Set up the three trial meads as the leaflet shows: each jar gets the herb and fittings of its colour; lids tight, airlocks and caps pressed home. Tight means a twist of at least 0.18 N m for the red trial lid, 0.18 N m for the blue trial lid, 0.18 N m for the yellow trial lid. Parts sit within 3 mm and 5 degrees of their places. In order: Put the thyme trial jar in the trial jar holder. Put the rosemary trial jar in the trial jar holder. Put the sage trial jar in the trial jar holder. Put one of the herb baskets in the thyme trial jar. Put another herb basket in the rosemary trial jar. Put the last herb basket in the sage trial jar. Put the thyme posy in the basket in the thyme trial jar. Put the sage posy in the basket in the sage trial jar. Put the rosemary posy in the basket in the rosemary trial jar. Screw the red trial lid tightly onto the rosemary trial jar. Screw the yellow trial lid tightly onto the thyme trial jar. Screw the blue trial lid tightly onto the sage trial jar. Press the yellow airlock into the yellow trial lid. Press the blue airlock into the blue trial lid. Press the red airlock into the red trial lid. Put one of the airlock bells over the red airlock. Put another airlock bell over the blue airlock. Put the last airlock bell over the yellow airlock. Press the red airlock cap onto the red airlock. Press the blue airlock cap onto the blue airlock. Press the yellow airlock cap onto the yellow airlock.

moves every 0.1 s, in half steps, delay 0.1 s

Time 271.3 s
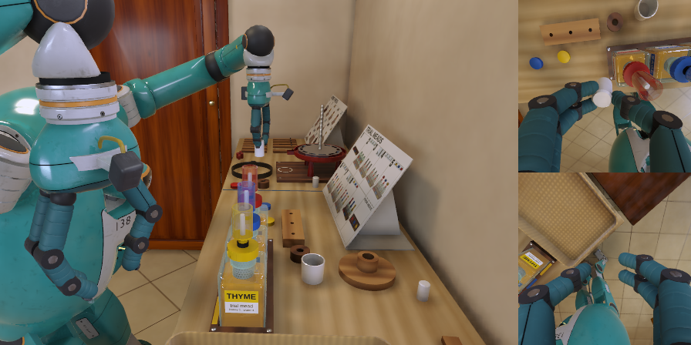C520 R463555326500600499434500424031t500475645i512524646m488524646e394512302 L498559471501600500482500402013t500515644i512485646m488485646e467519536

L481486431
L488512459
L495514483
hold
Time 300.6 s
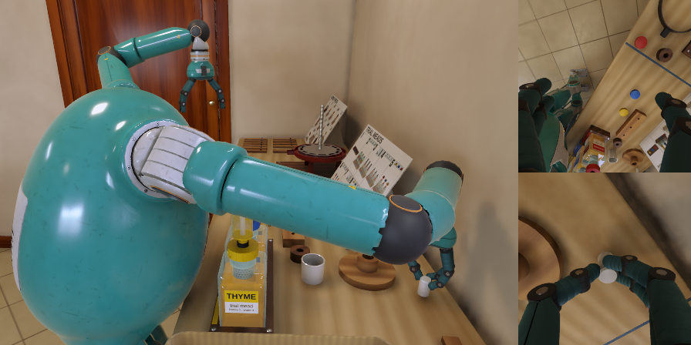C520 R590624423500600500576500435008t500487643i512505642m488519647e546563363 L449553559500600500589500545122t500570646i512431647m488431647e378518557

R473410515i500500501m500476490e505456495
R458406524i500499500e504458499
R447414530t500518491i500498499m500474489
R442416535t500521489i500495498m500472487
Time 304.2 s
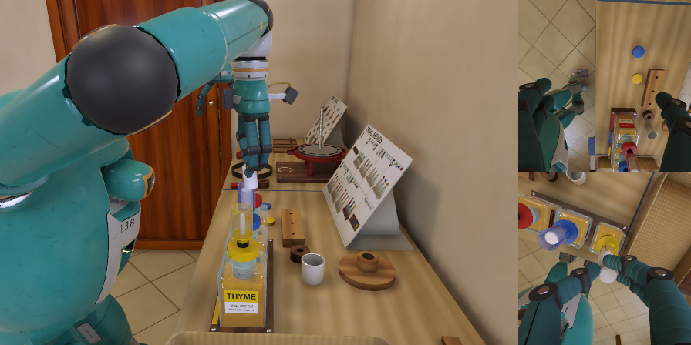C520 R494554403500600500536500407009t500487644i512506643m488519647e470511335 L468553534500600500600500496122t500570646i512431647m488431647e405518566

hold
hold
R505518503499500506500 B500500500
R505534505496500507500
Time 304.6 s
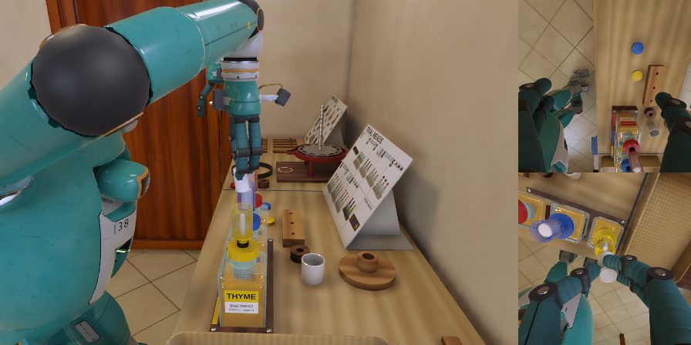C520 R492556401499600500533500406009t500487644i512506643m488519647e464511333 L470553532500600500600500494122t500570646i512431647m488431647e407518566

R501548504497500505500
R500554502
R502548500m500474488
R502532498
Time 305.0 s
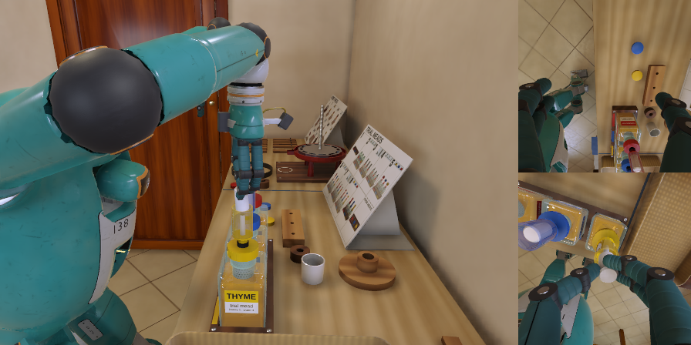C520 R492566401496600498533500406009t500487644i512506643m488519647e466516333 L469553532500600500600500493122t500570646i512431647m488431647e407518566

R500520500
R498512500
R500506500
hold
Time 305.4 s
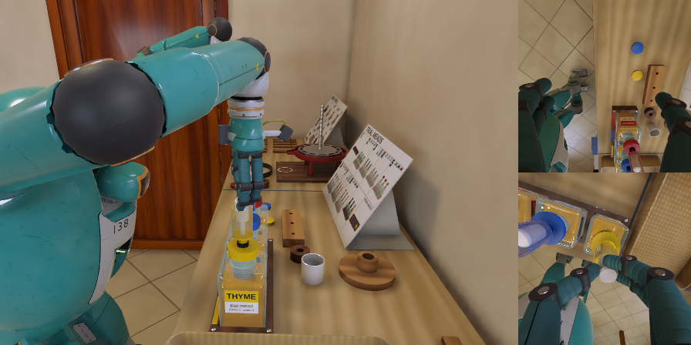C520 R492569401496600498533500406009t500487644i512506643m488519647e466518333 L469553532500600500600500493122t500570646i512431647m488431647e407518566

hold
hold
Rt500507497i500502501m500486495
Rt500501500i500501500m500499500
Rt500499500i500502500m500501500
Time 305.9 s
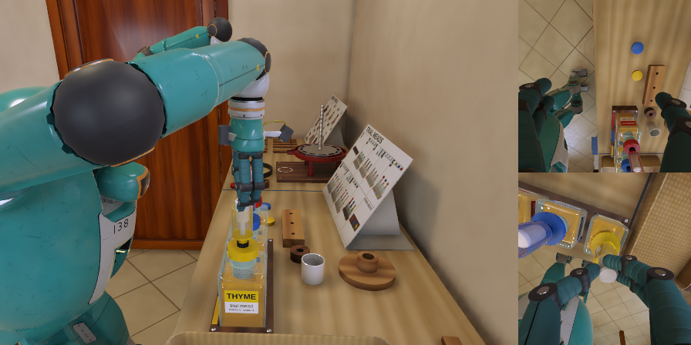C520 R492569401496600498533500406010t500486644i512506643m488520647e466518333 L469553532500600500600500493122t500570646i512431647m488431647e407518566

Rt500497500i500503500m500503500
Rt500496500i500505501m500503500
Rt500491500i500515502m500507499
Rt500491501i500515503m500506500
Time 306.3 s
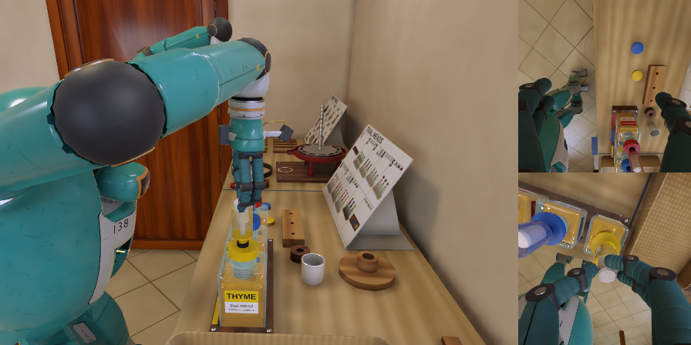C520 R492569401496600498533500406016t500482644i512509643m488523647e466518333 L469553532500600500600500493122t500570646i512431647m488431647e407518566

Ri500513503m500502500
Rm500499500
Ri500504501
hold
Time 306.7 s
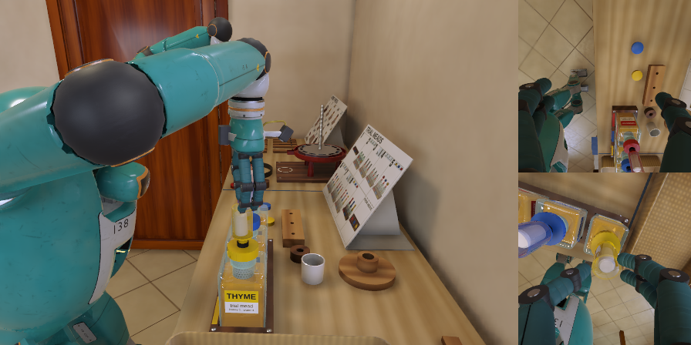C520 R492569401496600499533500406033t500475645i512523646m488526647e466518333 L469553532500600500600500493122t500570646i512431647m488431647e407518566

hold
hold
Ri500501500
hold
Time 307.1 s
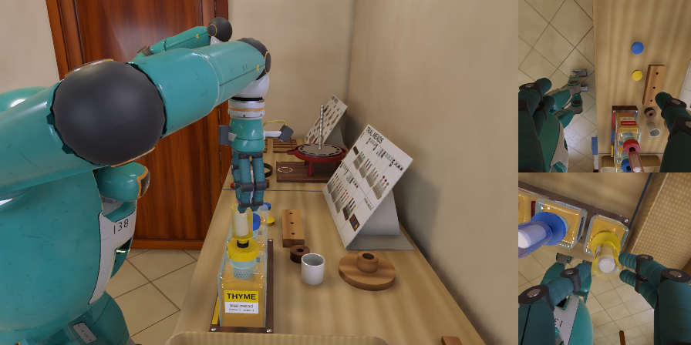C520 R492569401496600499533500406033t500474645i512524646m488526647e466518333 L469553532500600500600500493122t500570646i512431647m488431647e407518566

hold
R502498492t500494500i500506500m500505500
R504494482t500485500i500514500m500514500
R508496471t500478500i500522500m500522500
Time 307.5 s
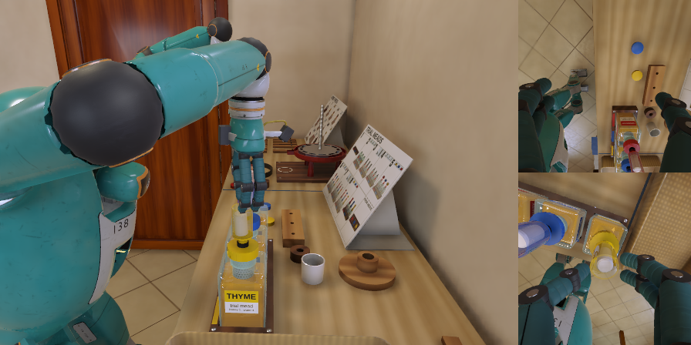C520 R492569400496600499533500406038t500472645i512527647m488527647e466518332 L469553532500600500600500493122t500570646i512431647m488431647e407518566

R511498464t500474500i500526500m500526500
R513500458t500473500i500528500m500528500
R513500456t500478500i500522500m500524499
R513500456i500516499m500516499
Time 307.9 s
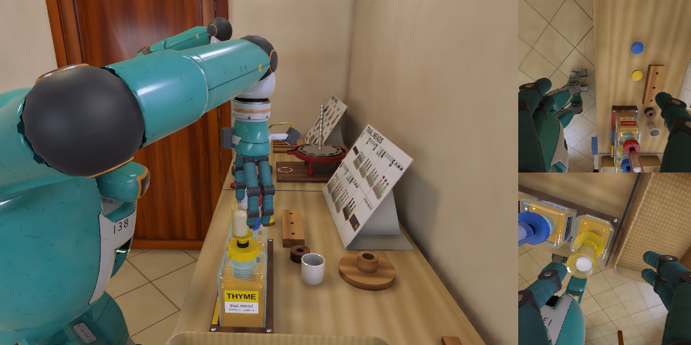C520 R495568391496600499533500406105t500439646i512560647m488561647e462519326 L469553532500600500600500493122t500570646i512431647m488431647e407518566

R512500460t500490499
R508500469
R506502479t500497500i500502500
R504508489
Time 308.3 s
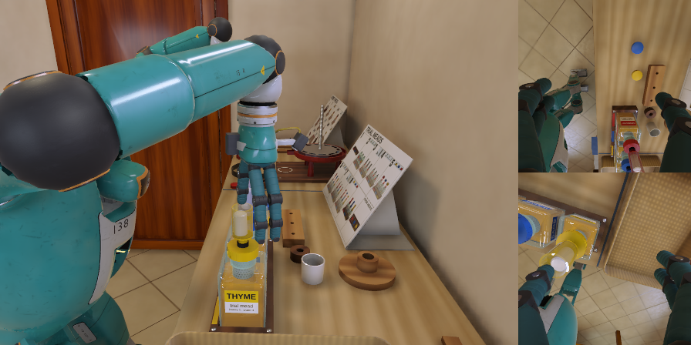C520 R497569384496600499533500406122t500429645i512568646m488568647e459520322 L469553532500600500600500493122t500570646i512431647m488431647e407518566

R501514496t500501500
R500510500
hold
hold
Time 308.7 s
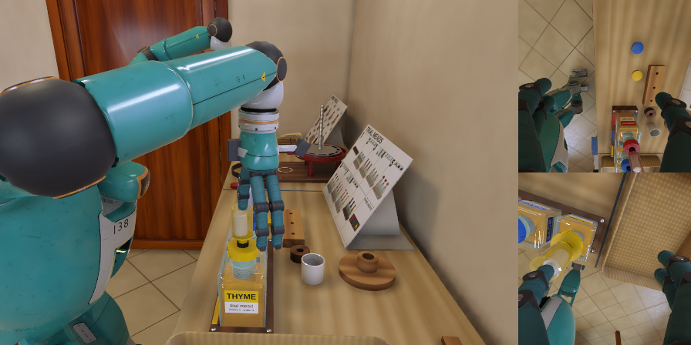C520 R497570383496600499533500406121t500430645i512569647m488568647e459521321 L469553532500600500600500493122t500570646i512431647m488431647e407518566

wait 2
R500502500
R500506502
R500508502
R500508500
R500508498
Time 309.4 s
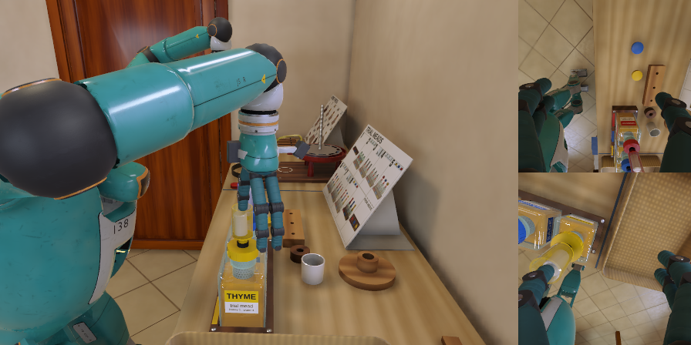C520 R497572384496600499533500406121t500430645i512569647m488568647e459521321 L469553532500600500600500493122t500570646i512431647m488431647e407518566

R500508498
R500508500
R500500500
hold
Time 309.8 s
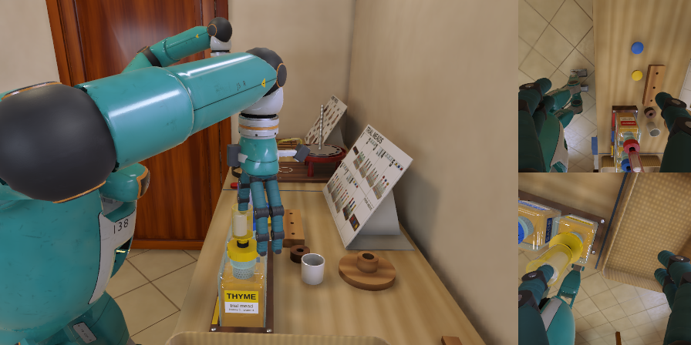C520 R497573383496600499533500406122t500430645i512569647m488568647e459522321 L469553532500600500600500493122t500570646i512431647m488431647e407518566

hold
hold
Rt500500501
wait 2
R502500500
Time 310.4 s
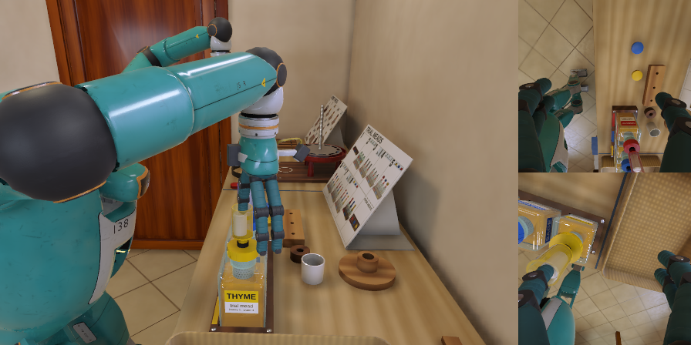C520 R497572383496600499533500406122t500430646i512569647m488568647e459521321 L469553532500600500600500493122t500570646i512431647m488431647e407518566

R505502503
R507502504t500501500
hold
R502500500
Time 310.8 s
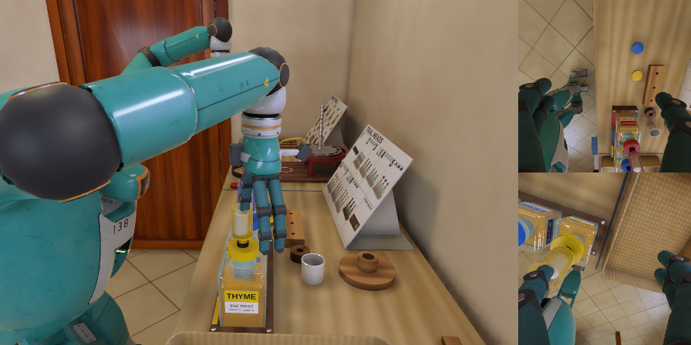C520 R498572384496600499534500406122t500429646i512569647m488568647e460522322 L469553532500600500600500493122t500570646i512431647m488431647e407518566

R502500500t500501500
R502498500
R500496500
R500486500
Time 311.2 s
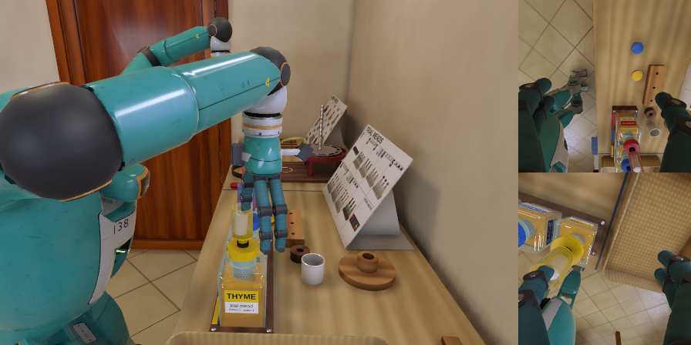C520 R499572384496600499533500406121t500430646i512569647m488568647e460522322 L469553532500600500600500493122t500570646i512431647m488431647e407518566

R500476500
R500482500
hold
R500500500
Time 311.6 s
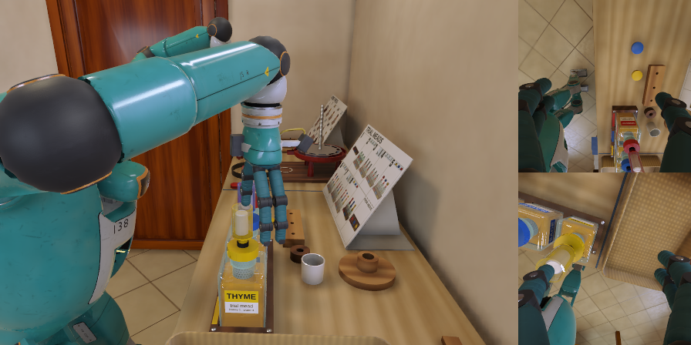C520 R499569384496600499533500406121t500430646i512569647m488568647e460520322 L469553532500600500600500493122t500570646i512431647m488431647e407518566

hold
R500496500500498500500 L500500502t500497500i500503500m500503500
R495482493500484500500 L502496513t500488500i500512500m500511500
R487464481500468500500 L503498525m500511500
R472460456500450500500 L505524546t500491500i500511500m500511500
R459466431500436498500 L506556562t500494500i500511500m500511500
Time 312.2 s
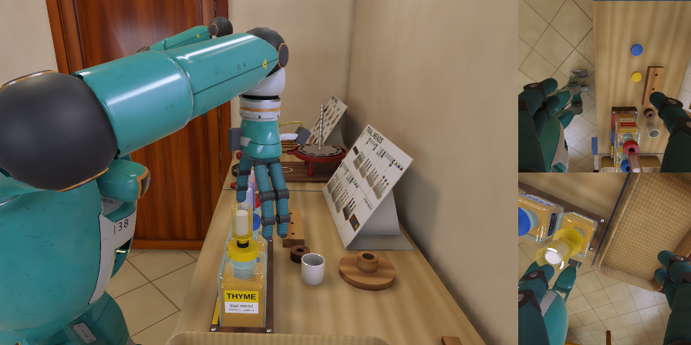C520 R498565382497600498544500410121t500430646i512569647m488568647e459519321 L470553535500600500600500493104t500561646i512440647m488440647e406517566

R451472417502430500500 L507574569t500496500i500512500m500511500
R450474412502428500500 L507578569t500495500i500511500m500511500
R452476415500430500500 L507578567t500494500i500512500m500511500
R452478415500428500500 L509578567t500492500i500505500m500510500
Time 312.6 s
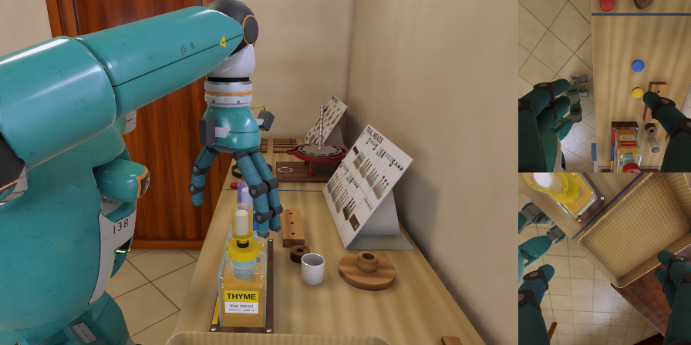C520 R488558365499600498582500443121t500430646i512569647m488568647e444519309 L471567549500600500600500493086t500555646i512453647m488452647e399517565

R450478414500428500500 L509578569t500491500i500505500m500505500
R450480414500428502500 L507578567t500491500i500504500m500504500
R450480414500428502500 L507578565t500491500
R450482414502428502500 L507580565t500497499i500506499m500507499
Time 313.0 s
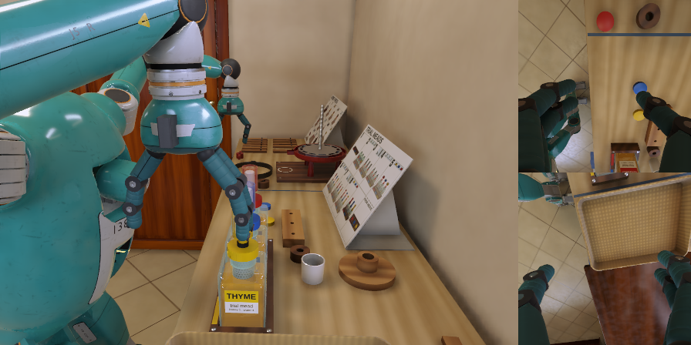C520 R476553344500600499600500500121t500430646i512569647m488568647e420519298 L473587566500600500600500493067t500544646i512460647m488461647e400517566

R450486414502430500500 L507580565i500501500m500501500
R451494417500430500500 L505582564t500494499i500505499m500505499
R467514440500440500500 L506582560t500498500i500498500m500498500
R484532468500456502500 L507582556m500498500
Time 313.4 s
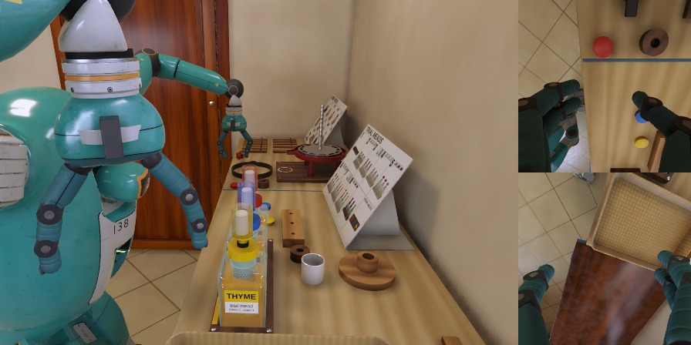C520 R466550328501600500589499545121t500430646i512569647m488568647e403517296 L474602578500600500600500493060t500541645i512463646m488464647e405520567

R494526489498476502500 L507574538
L502560519
R500500500500498500500 L501532506
L500510502
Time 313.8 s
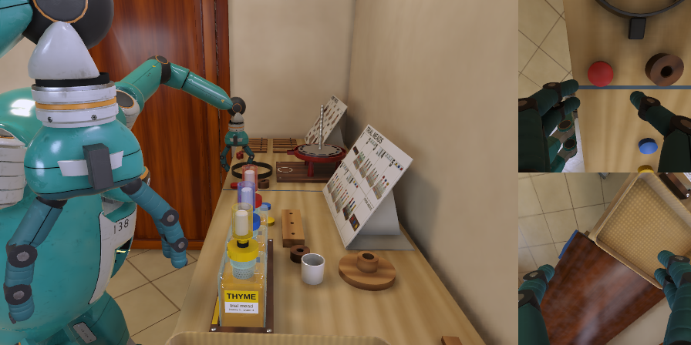C520 R464555324500600500578500563121t500430646i512569647m488568647e397517296 L475619587500600500600500493060t500539645i512462646m488463647e412526568

hold
hold
L496522501500498500500
L491546502498498500500
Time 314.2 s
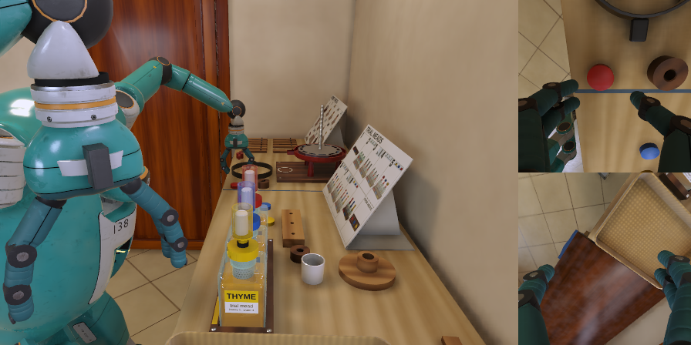C520 R464555324500600500578500563121t500430646i512569647m488568647e397517296 L475620587500600500600500493060t500539645i512462646m488462647e412526568

L494554501
R500500500 L498546502
L500536500
L500526500
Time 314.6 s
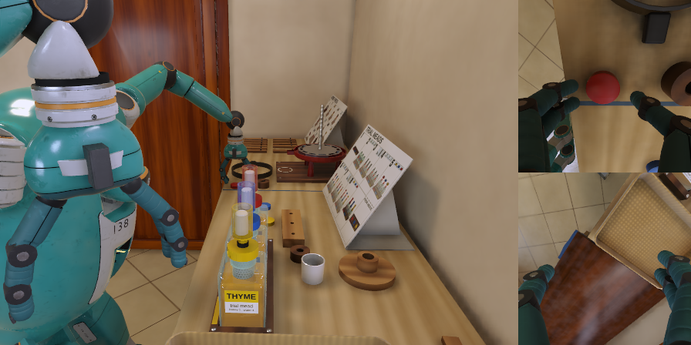C520 R464555324500600500578500563121t500430646i512569647m488568647e397517296 L474631587500600499600500494060t500539645i512462646m488462647e416530568

L500516500
L498510500
L500506500
L500502500
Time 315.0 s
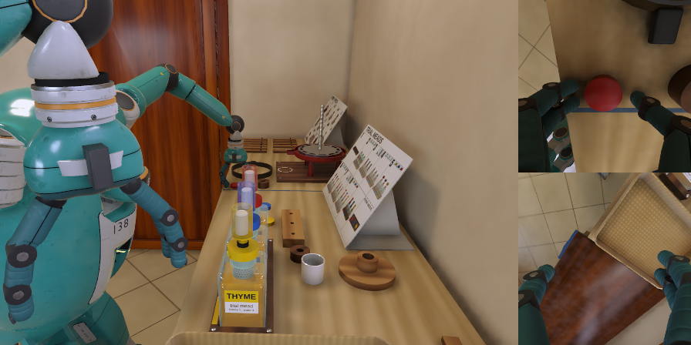C520 R464555324500600500578500563121t500430646i512569647m488568647e397517296 L474634587500600500600500494060t500539645i512462646m488462647e417531568

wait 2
Lt500492500i500508500m500508500
Lt500488500i500512500m500512500
L500500500500500500500t500488500m500512500
Lt500496500i500503500m500503500
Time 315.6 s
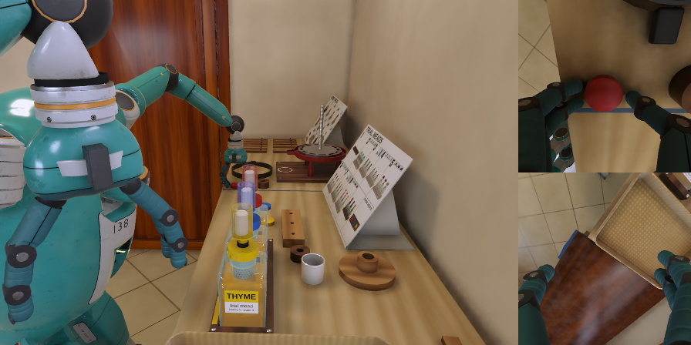C520 R464555324500600500578500563121t500430646i512569647m488568647e397517296 L474634587500600500600500494046t500531645i512469646m488469647e417531568

Lt500491498i500506499m500507499
Lt500480493i500515496m500515496
Lt500469487i500525492m500524492
Lt500470486i500526491m500525491
